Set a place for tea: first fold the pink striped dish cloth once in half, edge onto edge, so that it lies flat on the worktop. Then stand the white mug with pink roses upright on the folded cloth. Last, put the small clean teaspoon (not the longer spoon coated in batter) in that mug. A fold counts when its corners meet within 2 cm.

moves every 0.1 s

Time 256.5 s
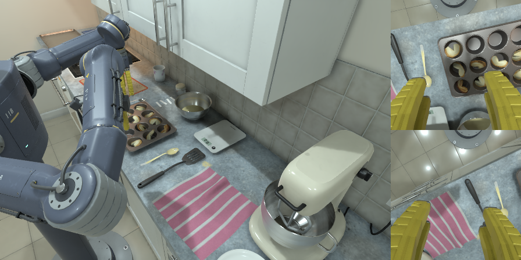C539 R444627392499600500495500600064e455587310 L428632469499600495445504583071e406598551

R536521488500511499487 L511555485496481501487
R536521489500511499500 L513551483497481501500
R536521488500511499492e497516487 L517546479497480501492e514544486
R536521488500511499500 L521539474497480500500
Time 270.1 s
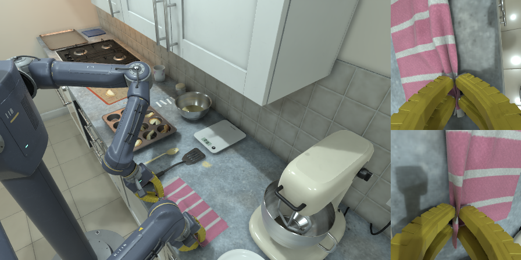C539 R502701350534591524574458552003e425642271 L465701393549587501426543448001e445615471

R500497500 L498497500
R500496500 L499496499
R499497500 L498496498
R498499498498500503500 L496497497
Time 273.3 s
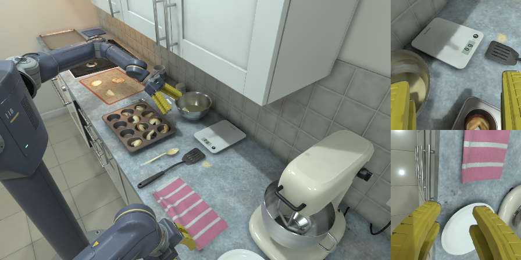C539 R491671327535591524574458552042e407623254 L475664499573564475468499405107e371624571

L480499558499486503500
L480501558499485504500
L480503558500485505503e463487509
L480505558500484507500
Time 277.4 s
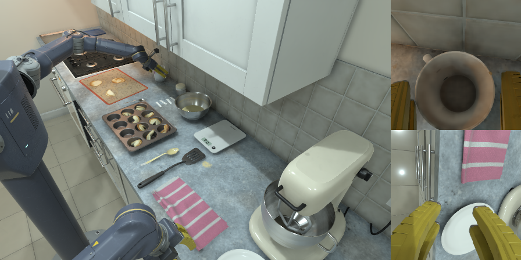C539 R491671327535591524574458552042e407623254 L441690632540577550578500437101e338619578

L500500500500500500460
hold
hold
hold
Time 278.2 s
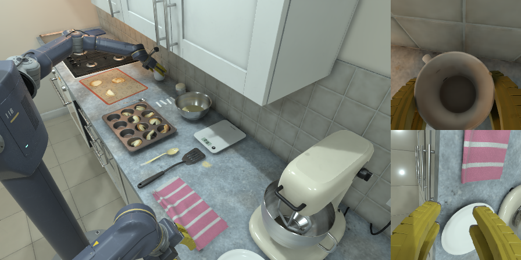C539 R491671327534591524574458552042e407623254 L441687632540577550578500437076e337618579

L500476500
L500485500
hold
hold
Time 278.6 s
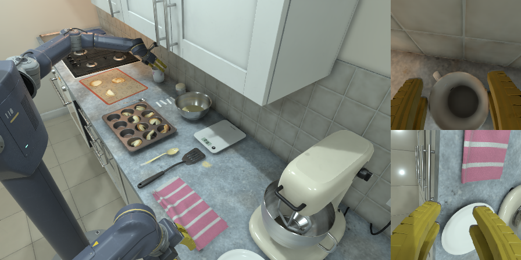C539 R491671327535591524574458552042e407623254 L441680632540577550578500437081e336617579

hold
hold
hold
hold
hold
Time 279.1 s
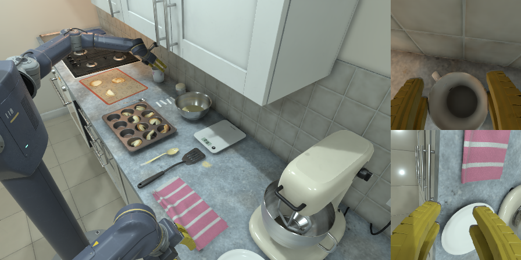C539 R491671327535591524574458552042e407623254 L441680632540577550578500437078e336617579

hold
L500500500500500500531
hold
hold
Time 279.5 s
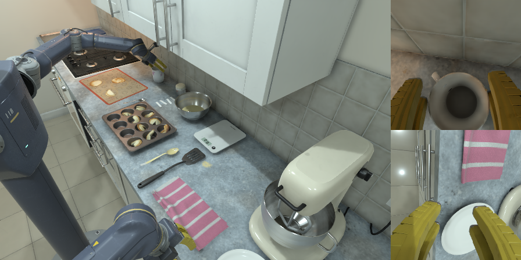C539 R491671327534591524574458552042e408623254 L441680632540577550578500437087e336617579

hold
hold
hold
L500502499
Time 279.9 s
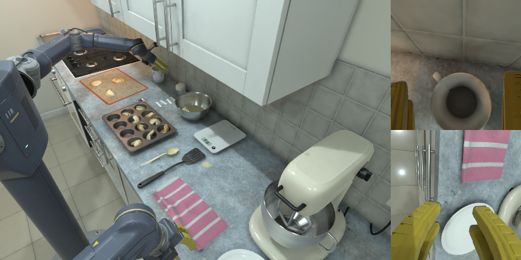C539 R491671327535591524574458552042e408623254 L441680632540577550578500437110e336617579

L498512497
L495523494
L494525493
L495520494
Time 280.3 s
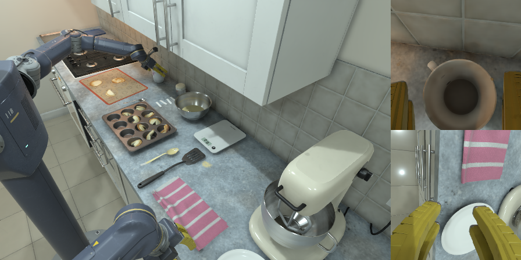C539 R491671327535591524574458552042e407623254 L439688630540577550578500437110e335618579

L498511496
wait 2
L500500500500500500460
L500500500500500500460
L500500500500500500460
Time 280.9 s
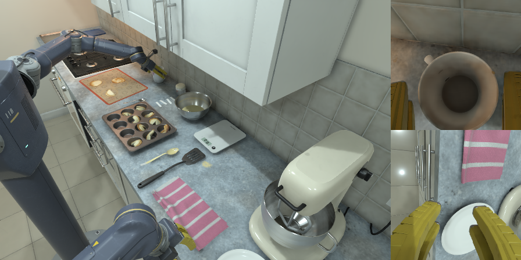C539 R491671327534591524574458552042e407623254 L439690629540577550578500437110e335619579

hold
hold
L500500500500500500460
L500500500500500500467
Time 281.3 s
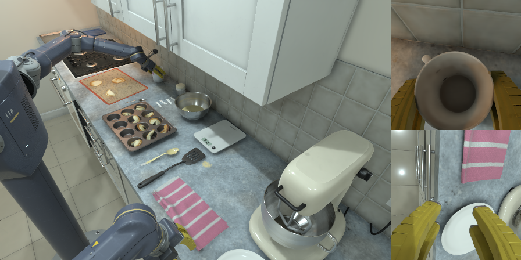C539 R491671327535591524574458552042e407623254 L439690629540577550578500437076e335619579

hold
hold
hold
L500498500
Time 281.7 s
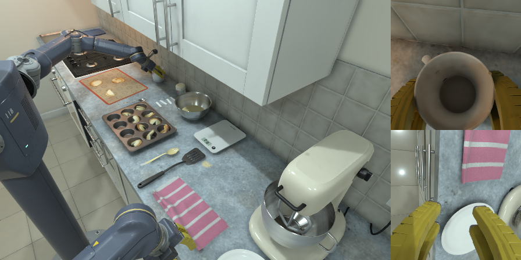C539 R491671327534591524574458552042e408623254 L439690629540577550578500437073e335619579

L500489500
L500480500
L500475500
L500477500
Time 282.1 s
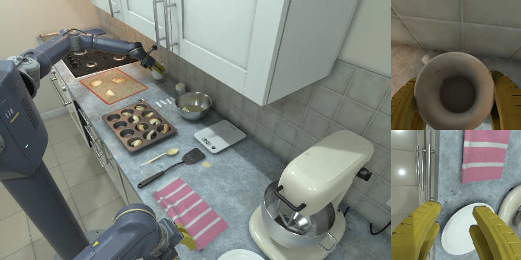C539 R491671327534591524574458552042e408623254 L439683629540577550578500437073e334617579

L500484500
hold
hold
hold
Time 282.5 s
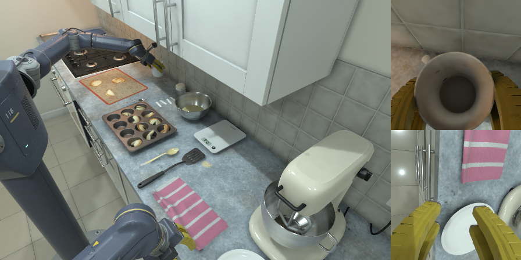C539 R491671327534591524574458552042e408623254 L439680629540577550578500437073e333616579

L501496483500506500500
L502491464500512500500
L502488450500517500500
L503487445500519500500
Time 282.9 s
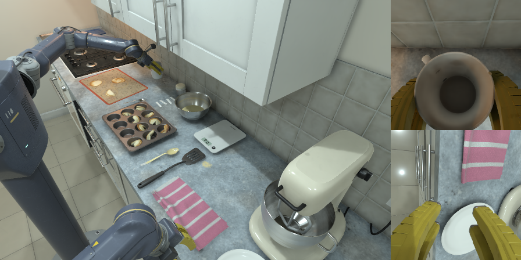C539 R491671327535591524574458552042e407623254 L439677615548576543566501425073e328615579

L504487443499521500500
L504487442499521500500
L504488442499521500500
L504488443500521500500
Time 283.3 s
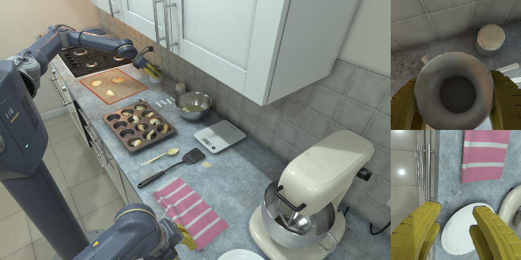C539 R491671327534591524574458552042e407623254 L441672592558577527542500409073e322612578

L505488443499521500500
L506489443499521500500
L506490444499521500500
L506491444500521500500
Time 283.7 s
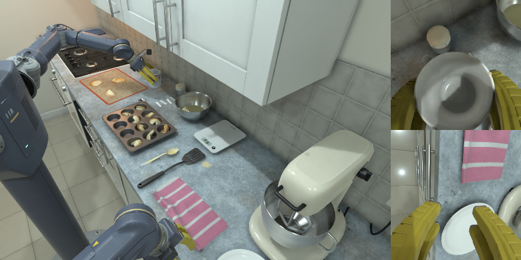C539 R491671327534591524574458552042e407623254 L443668569563577510514500401073e321611578

L506491444500521500500
L507491444499520500500
L507492444499520500500
L508493444499521500500
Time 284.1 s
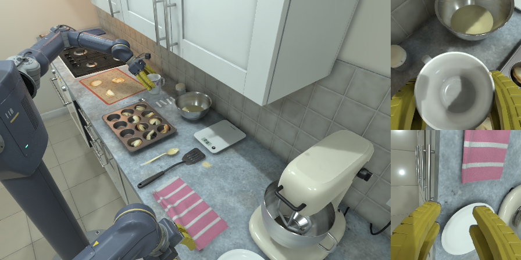C539 R491671327534591524574458553042e408623254 L445664546563577491486500401073e325613578

L510494442500521500500e526503501
L512495441500520500500
L515495438500519499500
L516498438499518500500
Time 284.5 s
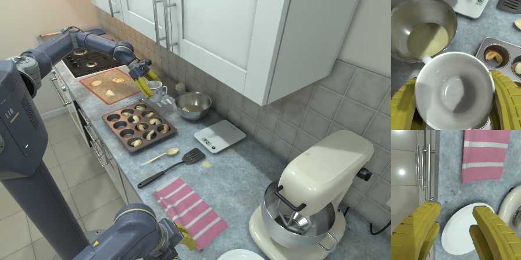C539 R491671327534591524574458552042e408623254 L450663522559577475460501408073e338615579

L517500441499516500500
L519500443499514500500
L521501443500513500500e553507490
L523503444500512500500e555506487
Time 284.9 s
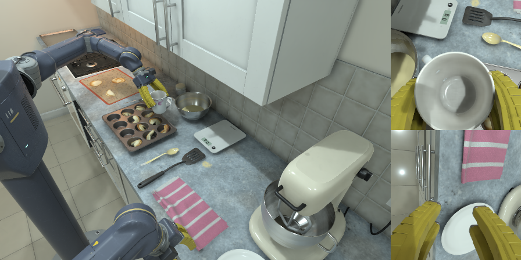C539 R491671327534591524574458553042e408623254 L458663498552577463442500418073e358618576

L524504444500510500500e556507483
L524505445500509500500e555509480
L523505445500508499500e554509477
L523505445499507499500e552508474
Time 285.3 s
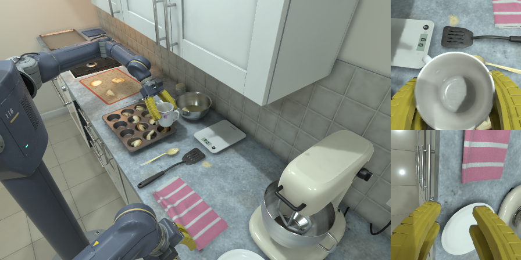C539 R491671327534591524574458553042e408623254 L468666476547577457433500426073e381622568

L522504445499507500500
L522504445500506500500
L521504445500505499500
L519504444500504499500
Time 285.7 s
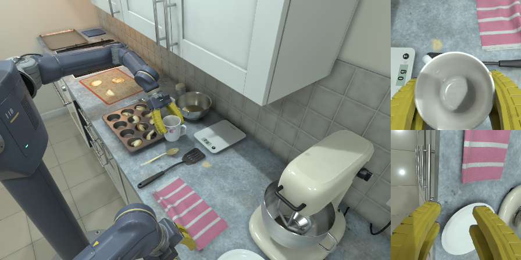C539 R491671327534591524574458553042e408623254 L477668453544577453427500432073e402625555

L518504445500503500500
L518504444500502500500
L517503444e538503457
L516503445e535502456
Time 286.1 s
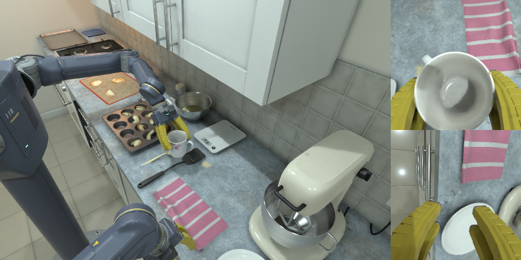C539 R491671327534591524574458553042e408623254 L484669430542577452425500434073e419627537

L516503445e533503454
L516503445e530504452
L515503444e528504451
L515503445e525503450
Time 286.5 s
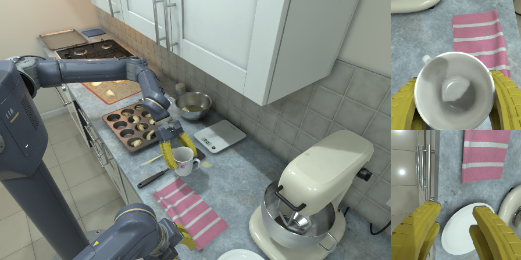C539 R491671327534591524574458553042e408623254 L490671407542577452425500434073e431628518

L515505445e522504449
L514508448500499499500e518506450
L511516457e512512458
L508525468e506518468
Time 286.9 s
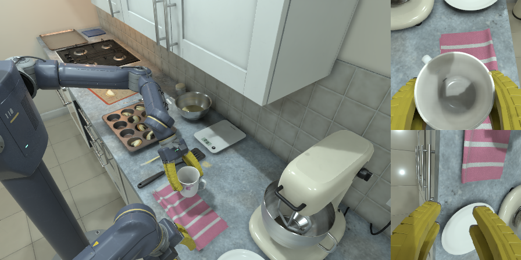C539 R491671327534591524574458552042e408623254 L496676387543577453425500433073e439631497

L506532479e501522478
L505533485e499522484
L503527492
L501520498
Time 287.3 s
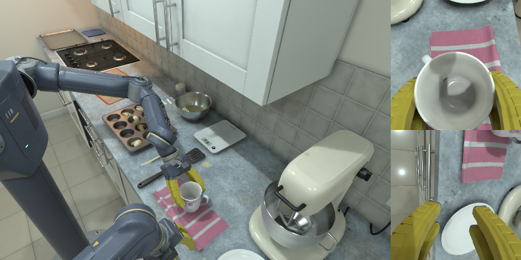C539 R491671327534591524574458552042e408623254 L497688381543577452426500433073e439639489

L500510500
hold
hold
hold
L499500501500500500527
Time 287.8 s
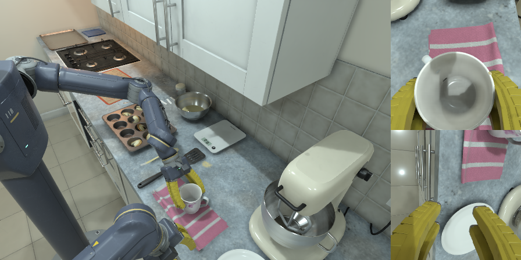C539 R491671327535591524574458552042e408623254 L497690381543577452426500433073e439641489

L499499501
hold
hold
L499499501
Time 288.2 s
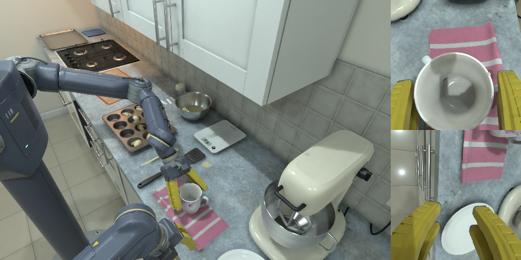C539 R491671327534591524574458552042e407623254 L497690381543577452426500433104e439641489

L497496503
L492485509
L488474515
L484465519
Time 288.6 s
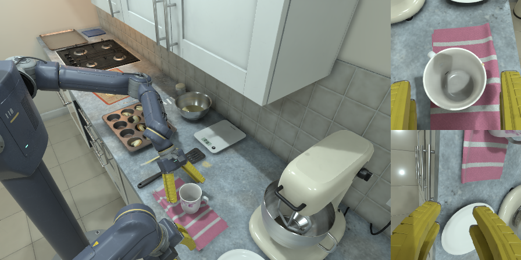C539 R491671327535591524574458552042e407623254 L493682386543577452426501433105e438637494

L482464522500500501496
L482469530500499501500
L483476540501497502489
L485488550502496502500
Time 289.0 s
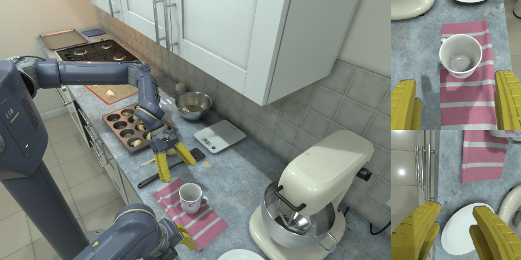C539 R491671327535591524574458552042e407623254 L486670399544577454428500431095e436629507

L487498556502495503492
L489505560502494503500
L489506560502494503492e475494546
L487505559503494503500
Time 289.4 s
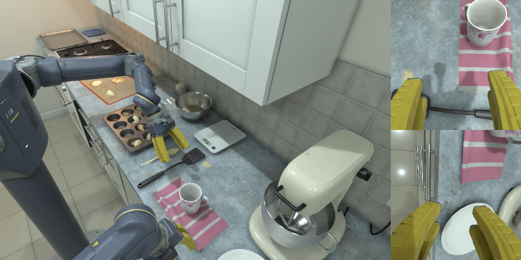C539 R491671327535591524574458552042e407623254 L481672423545580460433500425082e427627526

L486504559503494503493
L485503559502493503500
L485502559502493503494
L483501559502493503500
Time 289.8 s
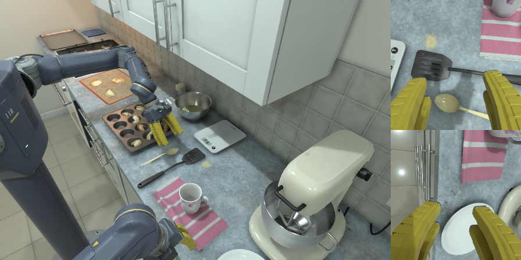C539 R491671327535591524574458552042e407623254 L475673447545583466441500419072e414625544

L482500558502493504494
L481500558502493504500
L482500557502493503494e458489533
L481500557501492503500
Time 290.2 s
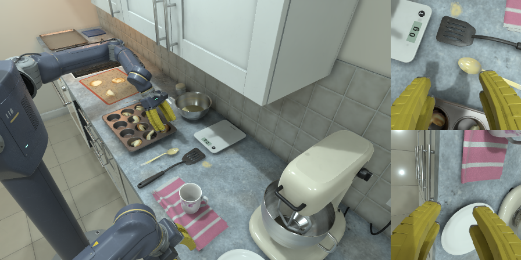C539 R491671327535591524574458552042e407623254 L467673471545585473449499414062e397622558

L481500557501492503494
L481499558502493503500
L481500558502493503493
L481499557502493503500
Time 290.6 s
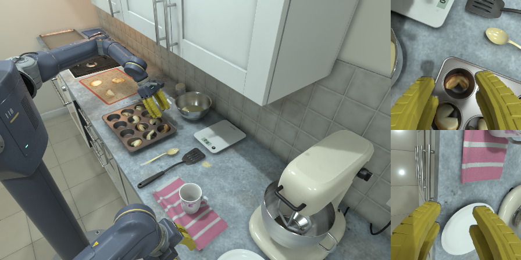C539 R491671327535591524574458552042e407623254 L460672495544587479459499409052e377619570

L481500557501492504494
L481500557501492504500e455490515
L480501557502492504494e456490512
L477501556502492504500e457492510
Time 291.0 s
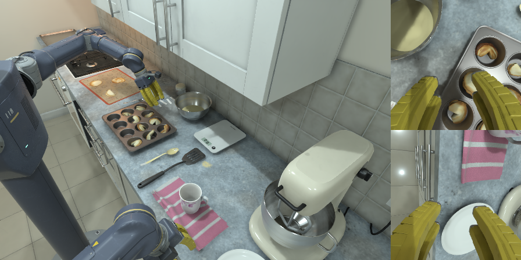C539 R491671327535591524574458552042e407623254 L452672518542590485469499405044e359616576

L474503554502491505494e459494507
L471506551502490507500
L468508548502490509495
L464510544501489510500
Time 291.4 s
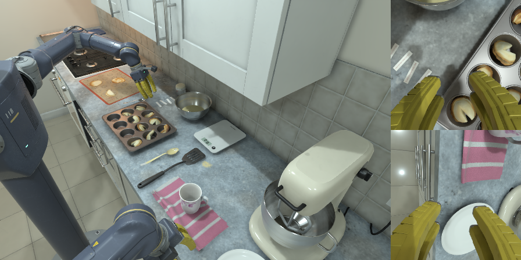C539 R491671327535591524574458552042e407623254 L439675539534594492482498402036e342614578

L461512541501488511495
L458514537502487512500
L456516533502487513496
L454517528501487514500
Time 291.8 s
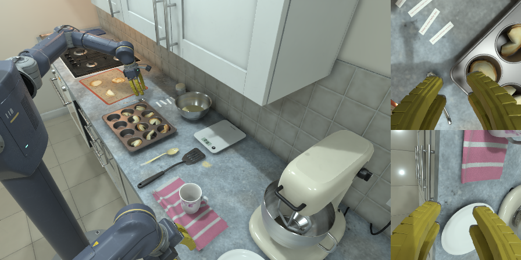C539 R491671327535591524574458552042e407623254 L422681553519598498501498400031e330613579

L455517524500487515497
L459517519500489514500
L464515514501491512500
L478509508501494508500
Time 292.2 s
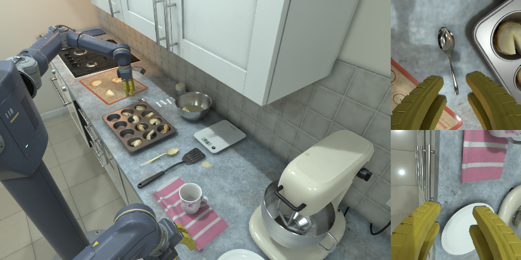C539 R491671327535591524574458552042e407623254 L406687561501600500516500401030e322612578

hold
L500500500
hold
L500502500500500500492
